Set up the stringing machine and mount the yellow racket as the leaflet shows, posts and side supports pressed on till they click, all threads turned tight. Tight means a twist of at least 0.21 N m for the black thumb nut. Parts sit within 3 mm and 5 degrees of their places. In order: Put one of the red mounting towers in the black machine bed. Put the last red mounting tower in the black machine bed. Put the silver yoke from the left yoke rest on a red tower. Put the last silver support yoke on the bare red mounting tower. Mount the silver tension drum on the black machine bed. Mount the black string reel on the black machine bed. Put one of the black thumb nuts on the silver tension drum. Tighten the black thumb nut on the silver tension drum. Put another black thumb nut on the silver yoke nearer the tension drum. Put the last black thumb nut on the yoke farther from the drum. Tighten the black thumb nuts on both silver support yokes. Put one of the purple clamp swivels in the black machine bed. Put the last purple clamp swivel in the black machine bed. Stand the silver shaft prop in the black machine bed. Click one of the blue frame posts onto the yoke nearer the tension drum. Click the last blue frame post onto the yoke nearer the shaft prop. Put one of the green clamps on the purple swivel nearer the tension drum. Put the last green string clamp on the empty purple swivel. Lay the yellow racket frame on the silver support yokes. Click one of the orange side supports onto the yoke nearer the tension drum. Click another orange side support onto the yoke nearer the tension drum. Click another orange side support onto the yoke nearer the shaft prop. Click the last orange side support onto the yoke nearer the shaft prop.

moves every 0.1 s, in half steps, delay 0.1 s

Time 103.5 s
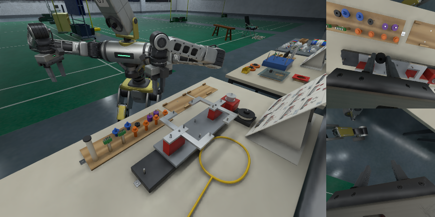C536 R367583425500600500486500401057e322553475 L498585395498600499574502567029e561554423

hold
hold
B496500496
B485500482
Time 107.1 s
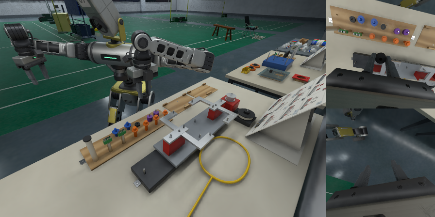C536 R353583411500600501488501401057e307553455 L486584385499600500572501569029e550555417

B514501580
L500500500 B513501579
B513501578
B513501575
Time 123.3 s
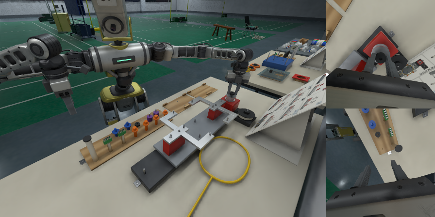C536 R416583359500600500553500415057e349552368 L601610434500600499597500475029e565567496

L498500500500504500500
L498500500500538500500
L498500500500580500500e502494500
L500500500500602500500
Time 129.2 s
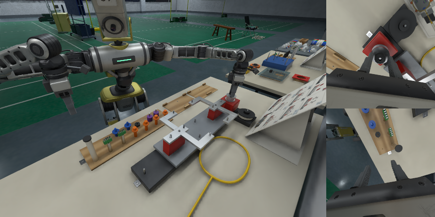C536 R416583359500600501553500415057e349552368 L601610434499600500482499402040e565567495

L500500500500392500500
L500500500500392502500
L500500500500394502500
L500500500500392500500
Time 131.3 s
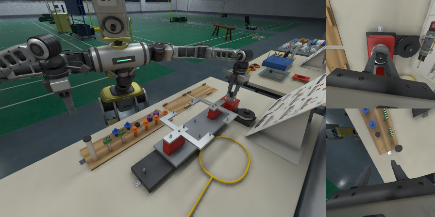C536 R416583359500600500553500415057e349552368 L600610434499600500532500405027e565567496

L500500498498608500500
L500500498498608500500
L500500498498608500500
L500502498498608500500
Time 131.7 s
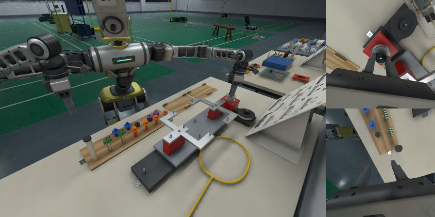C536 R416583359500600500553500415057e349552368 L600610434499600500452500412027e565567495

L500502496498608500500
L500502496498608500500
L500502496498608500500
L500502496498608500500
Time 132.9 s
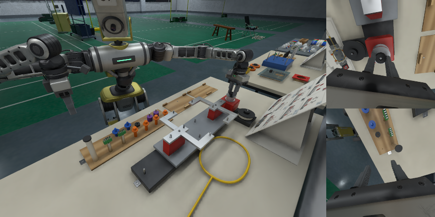C536 R416583359500600500553500415057e349552368 L601610434500600500484500599027e565567495

L496502498498608502500e500494504
L496502498498608502500
L496502498498608502500
L496502498498580502500
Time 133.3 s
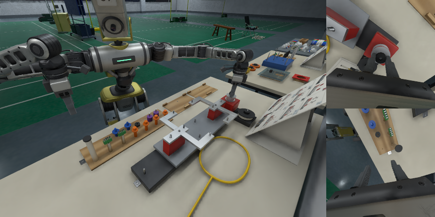C536 R416583359500600501553500415057e349552368 L601610434500600500562500579027e565567495

L496502498498534502500
L498502498500508502500
hold
L498502500500500502513
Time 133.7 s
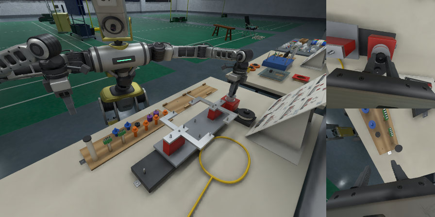C536 R416583359500600500553500415057e349552368 L601610434500600500580500560027e565567495

hold
L498500500500498500500
L500500500500470500500
L500500500500426500500
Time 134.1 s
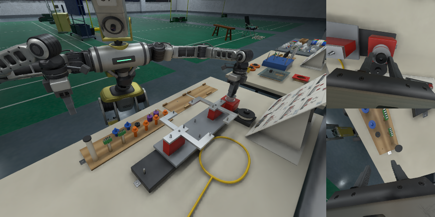C536 R416583359500600500553500415057e349552368 L600610434500600500580501560040e565567495

L500500500500400502500
L500500500500394502500
L500500500500392500500
L500500500500392500500
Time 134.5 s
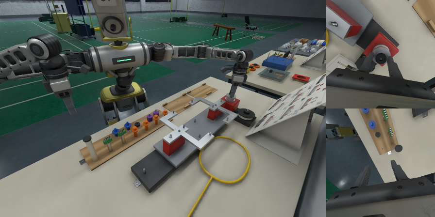C536 R416583359500600500553500415057e349552368 L600610434499600499514501599040e565567495

L500500500500394500500
L500500500500394500500
L500500500500392502500
L500500500500392502500
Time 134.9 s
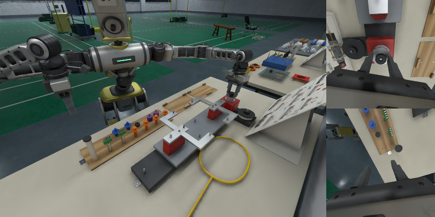C536 R416583359500600500553500415057e349552368 L600610434500600499437500578040e565567496

L500500500502392500500e500496502
L500500500502392500500
L500498500500392500500
L500500500500394502500
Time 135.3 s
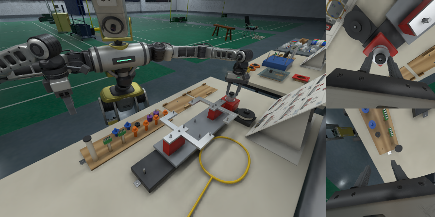C536 R416583359500600501553500415057e349552368 L600610434500600500401500516040e565567495

L500500500500394500500
L500502500500392500500
L500500500500392500500
L500500500500392502500
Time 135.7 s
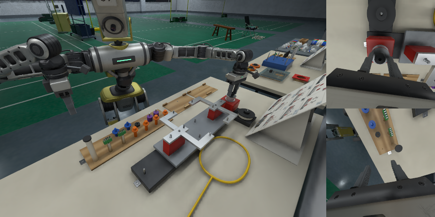C536 R416583359500600500553500415057e349552368 L600610434500600499421499438040e565567496

L500500500500392502500
L500500500502392500500
L500500500502394500500
L500500500500394502500
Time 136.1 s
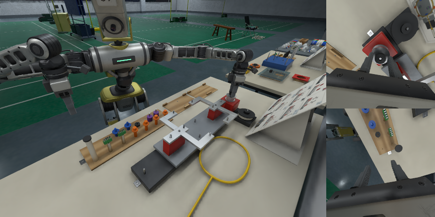C536 R416583359500600500553500415057e349552368 L601610434500600499492499400040e565567495

L500500500500392502500e500496502
L500500500502392500500
L500500500502392500500
L500500500500394500500
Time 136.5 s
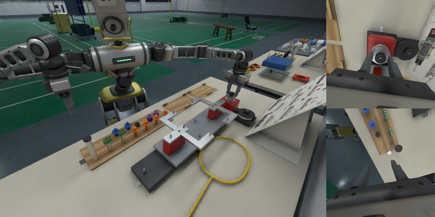C536 R416583359500600500553500415057e349552368 L601610434500600500568500427040e565567495

L500500500500422500500
L500500500500466500500
L500500500500492502500
L500500500
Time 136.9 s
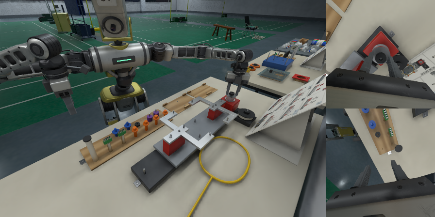C536 R416583359500600500553500415057e349552368 L601610434500600499597500475040e565567495

L500500500500500500479
hold
hold
hold
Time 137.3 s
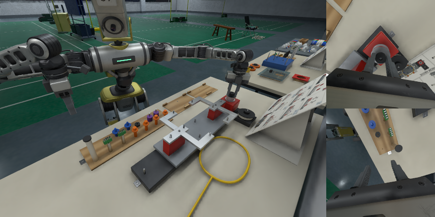C536 R416583359500600501553500415057e349552368 L601610434499600499597501475028e565567495

L500500500500502500500
L500500500500530500500
L500500500500574500500
L500500500500600500500
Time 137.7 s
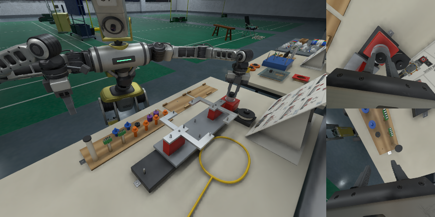C536 R416583359500600500553500415057e349552368 L600610434499600500586501450028e565567495

L500500500498606498500
L500500500498606498500
L500500500498608500500
L500500498498608500500
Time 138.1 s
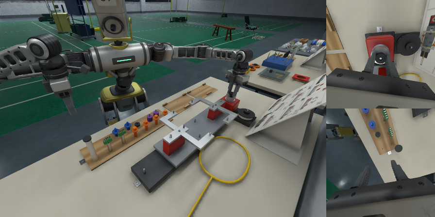C536 R416583359500600500553500415057e349552368 L600610434499600500532500405028e565568495

L500500498498608498500
L502500498498608498500
L502500498498608500500e500492504
L500500498498606500500
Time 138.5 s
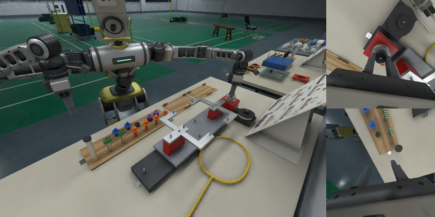C536 R416583359500600500553500415057e349552368 L600610434499600500443500418028e565567496

L500500496498606500500
L500500496498608500500
L500500496498608500500
L500500496498608500500
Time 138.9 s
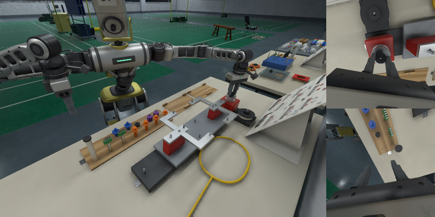C536 R416583359500600500553500415057e349552368 L601610434499600500401499485028e565567496

L500500496498608500500
L498500496498608500500
L498500496498608500500
L498500496498608500500
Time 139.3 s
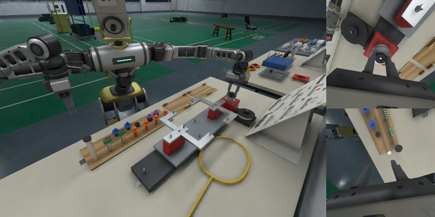C536 R416583359500600500553500415057e349552368 L601610434500600500416500554028e565567496

L498500496498608500500
L498500496498608500500
L496500496498608500500
L496500496498608500500
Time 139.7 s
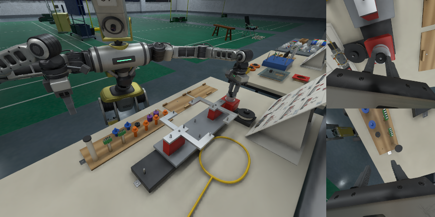C536 R416583359500600500553500415057e349552368 L601610434500600500493500600028e565567496

L496500498498608502500
L496500498500608502500
L496500498500608500500
L496500498500580500500
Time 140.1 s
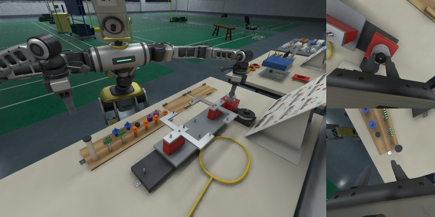C536 R416583359500600500553500415057e349552368 L601610434500600499569501572028e565567496

L498500498500536500500
hold
hold
L498500498500500502512
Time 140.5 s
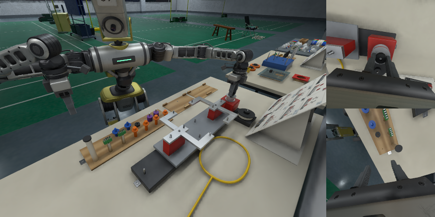C536 R416583359500600500553500415057e349552368 L601610434500600499580500561028e565567496

hold
hold
L500500502
L500500502500490498500
L500500500500452500500
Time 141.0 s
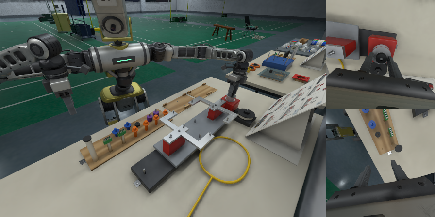C536 R416583359500600500553500415057e349552368 L600610434499600499579501561040e565567496

L500500500500414500500
L500502500500400500500e500494504
L500500500500398500500
L500498500500398502500
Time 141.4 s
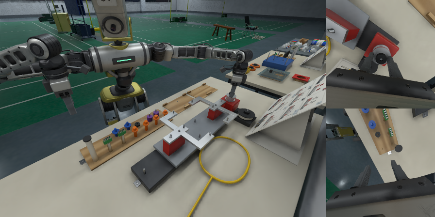C536 R416583359500600500553500415057e349552368 L600611434500600499527501596040e565567496

L500500500500398502500
L500502500500398502500
L500500500502398500500
L500500500502398500500
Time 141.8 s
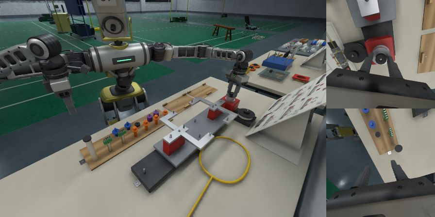C536 R416583359500600500553500415057e349552368 L600611434499600499451500587040e565567495

L500500500500398500500
L500500500500398500500
L500500500500398500500
L500500500500398502500
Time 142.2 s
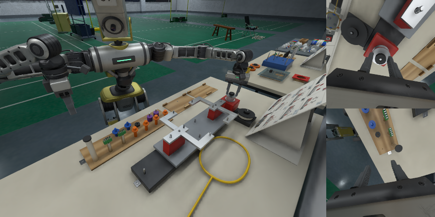C536 R416583359500600500553500415057e349552368 L601611434500600500407500536040e565567496

L500500500500398502500
L500500500500398500500
L500500500502398500500
L500500500502398500500e502492500
